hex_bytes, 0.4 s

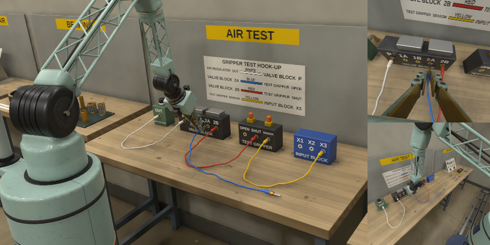R -8 825 1920, 36 82 44, 78 0 -63, 12. Base. Camera 909, -4 38 92, 99 10 0

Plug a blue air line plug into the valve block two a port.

842803831800800800FFF800800800
